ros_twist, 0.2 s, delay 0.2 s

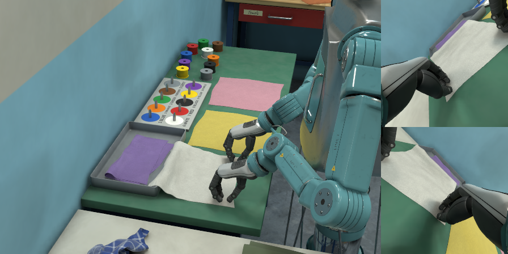R 325 -46 17, 15 0 -99, 99 -6 15, 8, tips 15 36 124, 21 59 126, 4 59 126. L 333 152 17, 15 -1 -99, -99 5 -15, 9, tips 15 -35 124, 21 -59 125, 4 -59 125. Base. Camera 229 1361 917, 15 -86 -49, -98 -18 2

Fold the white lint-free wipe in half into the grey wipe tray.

right_twist: {linear: {x: -0.027, y: 0.008, z: 0.007}, angular: {x: 0.02, y: 0.03, z: -0.02}}
right_gripper: {position: 0.033}
right_thumb: {thumb_x: 0.000, thumb_y: 0.000, thumb_z: 0.000}
right_index: {index_x: 0.000, index_y: 0.000, index_z: 0.000}
right_middle: {middle_x: 0.000, middle_y: 0.000, middle_z: 0.000}
left_twist: {linear: {x: -0.027, y: 0.005, z: 0.008}, angular: {x: 0.00, y: 0.00, z: 0.00}}
left_gripper: {position: 0.029}
left_thumb: {thumb_x: 0.000, thumb_y: 0.000, thumb_z: 0.000}
left_index: {index_x: 0.000, index_y: 0.000, index_z: 0.000}
left_middle: {middle_x: 0.000, middle_y: 0.000, middle_z: 0.000}
cmd_vel: {linear: {x: 0.000, y: 0.000}, angular: {z: 0.00}}
